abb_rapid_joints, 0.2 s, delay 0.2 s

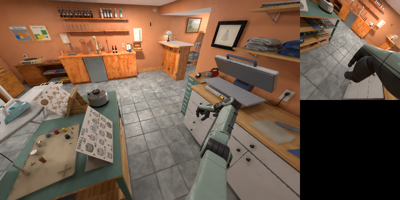R joints -17 60 46 37 -88 -62, 750 351 220, 1 6 -100, 9 99 6, 9, tips 19 36 149, 21 77 150, 8 52 90, -13 48 80. Torso joints 634. Base. Head 57 36. Camera 77 73 830, 44 68 -59, 84 -54 0
MoveAbsJ [-17.5,60.5,45.9,36.7,-88.4,-62.2], vmax, fine, tool0;
g_MoveTo 9.4;
Set_thumb [19.4,36.1,149.0];
Set_index [20.8,76.8,149.9];
Set_middle [8.1,52.4,89.6];
Set_ring [-13.3,48.4,79.7];
Set_torso [634.1];
Set_base [0.0,0.0,0.0];
Set_head [57.0,36.0];

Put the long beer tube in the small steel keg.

MoveAbsJ [-17.6,60.8,45.1,36.6,-88.1,-62.4], vmax, fine, tool0;
g_MoveTo 8.6;
Set_thumb [19.3,36.2,149.0];
Set_index [20.7,76.6,149.9];
Set_middle [8.0,52.4,89.7];
Set_ring [-13.3,48.4,79.8];
Set_base [-40.4,1.5,-4.4];
Set_head [56.9,36.0];
